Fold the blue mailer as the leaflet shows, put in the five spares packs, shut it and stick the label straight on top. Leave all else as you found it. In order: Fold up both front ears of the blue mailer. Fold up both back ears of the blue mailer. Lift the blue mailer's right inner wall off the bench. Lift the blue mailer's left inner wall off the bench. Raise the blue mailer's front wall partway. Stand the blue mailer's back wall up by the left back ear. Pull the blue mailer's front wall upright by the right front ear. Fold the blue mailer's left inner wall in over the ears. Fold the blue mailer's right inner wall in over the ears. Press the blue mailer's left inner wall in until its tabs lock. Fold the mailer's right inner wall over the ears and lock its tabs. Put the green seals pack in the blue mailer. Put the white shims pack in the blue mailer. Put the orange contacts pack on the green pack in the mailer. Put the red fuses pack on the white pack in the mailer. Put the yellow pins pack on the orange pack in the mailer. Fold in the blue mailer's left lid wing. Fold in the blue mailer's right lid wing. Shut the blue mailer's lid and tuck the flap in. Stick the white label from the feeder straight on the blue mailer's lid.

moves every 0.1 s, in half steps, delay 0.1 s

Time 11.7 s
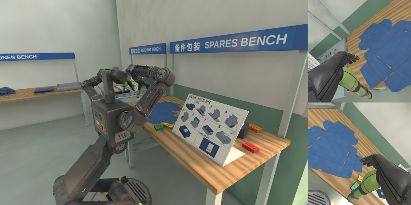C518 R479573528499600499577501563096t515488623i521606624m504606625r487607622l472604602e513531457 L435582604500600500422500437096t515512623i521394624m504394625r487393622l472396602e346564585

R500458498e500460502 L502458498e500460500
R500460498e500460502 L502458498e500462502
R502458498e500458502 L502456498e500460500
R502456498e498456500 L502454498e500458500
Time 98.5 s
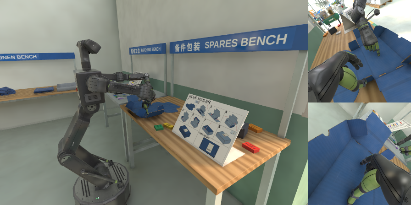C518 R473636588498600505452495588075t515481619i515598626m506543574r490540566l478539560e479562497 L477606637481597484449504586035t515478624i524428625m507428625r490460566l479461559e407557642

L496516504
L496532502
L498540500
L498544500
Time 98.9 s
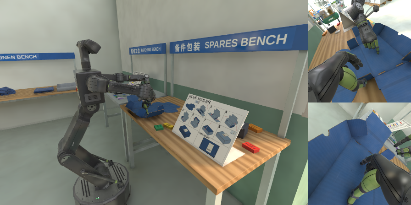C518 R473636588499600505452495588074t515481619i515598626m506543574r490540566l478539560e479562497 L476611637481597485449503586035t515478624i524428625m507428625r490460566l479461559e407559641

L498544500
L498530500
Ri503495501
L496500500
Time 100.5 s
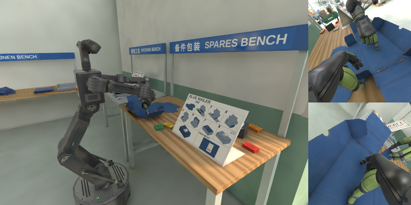C518 R473636588499600505452495588075t515481619i515598625m506543574r490540566l478539560e479562497 L476618637481597485449503586035t515478624i524428625m507428625r490460566l479461559e410562637

Ri502497501 Lt500498500i500502500m500502500
Ri502496501 Lt500495500i500504500m500505500
Li500504500
Ri502495501 Lt500496500i500504500m500505500
Ri502494502 Lt500496500i500504500m500505500
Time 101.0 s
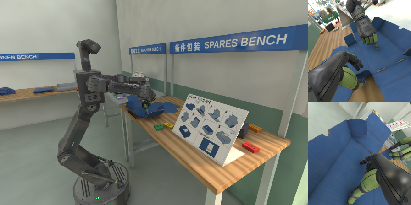C518 R473636588499600505452495588075t515481619i515598625m506543574r490540566l478539560e479562497 L476618637481597485449503586026t515473624i524432625m507433625r490460566l479461559e410562637

Li500504500m500505500
Ri502493502 Lt500496500i500504500m500505500
Rt502503501 Lt500496500i500505500m500505500
Ri502494501 Li500505500m500505500
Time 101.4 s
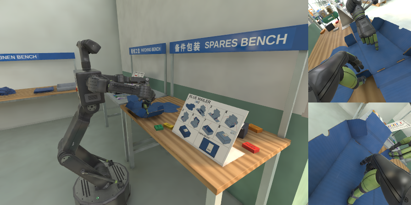C518 R473636588499600505452495588074t515481618i515597626m506543574r490540566l478539560e479562497 L476618637481597485449503586016t515469624i524437625m507440625r490460566l479461559e410562637

Lt500496500i500505500m500505500
Ri502495501 Lt500496500i500505500m500505500
Lt500496500i500505500m500505500
Lt500496500i500505500m500505500
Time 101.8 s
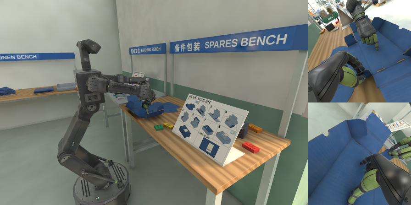C518 R473636588498600505452494588074t515481618i515598626m506543574r490540566l478539560e479562497 L476618637481597485449503586005t515465624i524443625m507446625r490460566l479461559e410562637

Lt500496500i500505500m500504500
Lt500499500i500503500m500501500
Ri502494502 Lt501486495i498506497m499507496r500500498l500500499
Lt503474488i497510494m498512492r500500497l500500497
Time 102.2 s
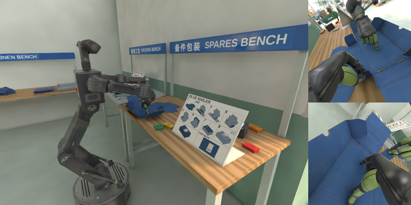C518 R473636588498600505452495588074t515481618i515598626m506543574r490540566l478539560e479562497 L476618637481597485449503586000t515463624i524448625m507448626r490460566l479461559e410562637

Lt504468484i496513493m498516490l501500497
Lt504470485r500500497
Ri503496501 Li498514494r500500497l501499498
Ri503497501 Ll500500498
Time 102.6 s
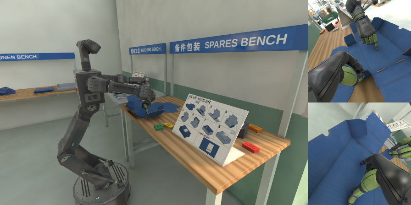C518 R473636588499600505452495588074t515481618i515597626m506543574r490540566l478539560e479562497 L476619637481597485449503586000t515460623i521448624m506448625r490460563l479461556e410562637

Ri503498500 Lr500500497l500500498
Ri502499500 Li495512494m498516491l500500498
Ri502499500 Lt502470485r500500497l500499498
hold
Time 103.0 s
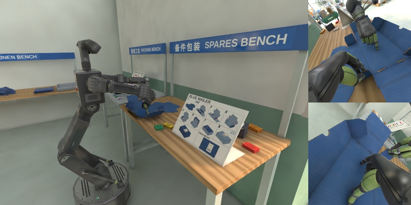C518 R473636588499600505452495588074t515482618i516598625m506543574r490540566l478539560e479562497 L477619637481597485449503586000t516461624i525449624m507448625r491460559l479460553e410562637

hold
L494496501r499499498l500499498
hold
hold
Ri502497501 Lt503470485r500498499l500499499
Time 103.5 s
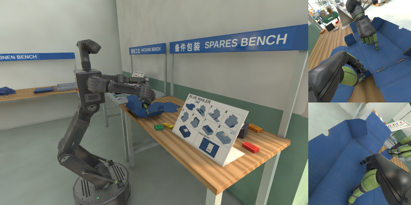C518 R473636588499600505452495588074t515482618i516599625m506543574r490540566l478539560e479562497 L476619637481597485449503586000t516461624i525449624m507448625r490459556l478459551e409562638

hold
hold
hold
Ri502496501
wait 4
Ri502496501
hold
hold
Rt501503501i501495501
hold
Rt501503502
Ri502494502
hold
hold
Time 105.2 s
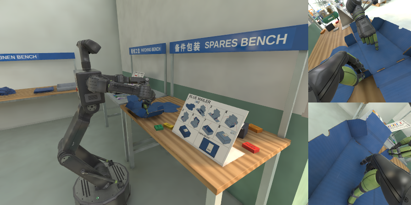C518 R473636588498600505452495588074t515481618i515598626m506543574r490540566l478539560e479562497 L476619637481597485449503586000t516461624i525449624m507448625r490457556l478458550e409562638

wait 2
Ri503496501
Ri503497501
hold
Ri503498500
hold
Ri502499500
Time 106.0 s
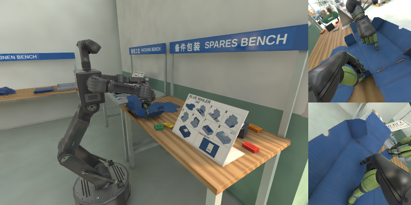C518 R473636588498600505452495588074t515481619i516598625m506543574r490540566l478539560e479562497 L476619637481597485449503586000t516461624i525449624m507448625r490457556l478458550e409562638

hold
Ri502498501
Ri502497501
Rt502503501i502496501
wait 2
Ri502495502
hold
Ri502494502
Ri502495501 Lt504470484m497517490
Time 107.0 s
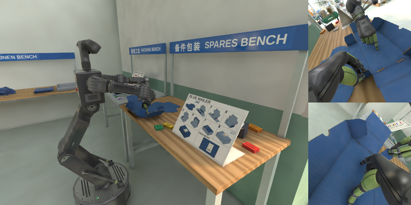C518 R473636588498600505452495588074t515482618i515598626m506543574r490540566l478539560e479562497 L476619637481597485449503586000t516461624i525449624m507448625r490457556l478458550e409562638

Ri502496501
hold
Ri502497501
L492496495502500496500
Ri502498500 L485492489507500491500
L479490488507500489500e434510565
